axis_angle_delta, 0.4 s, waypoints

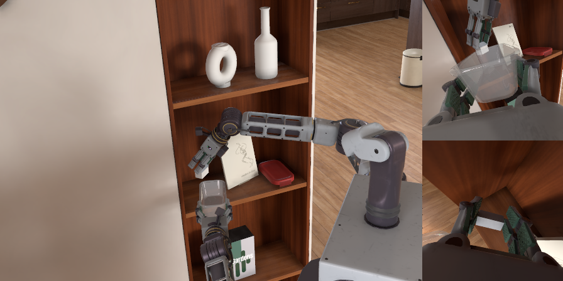R 708 -493 169, 60 -3 -80, -6 -100 0, 53. L 584 -336 102, 45 -89 0, -89 -45 1, 78. Camera -48 866 1024, 41 -80 -44, -90 -43 -7

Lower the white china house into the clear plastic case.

right position: -4.9 5.4 5.7; rotation: 0.03 0.02 1.00 11.0; gripper: 4.7
left position: 0.0 0.0 0.0; rotation: -0.62 -0.65 0.43 0.2; gripper: 6.7
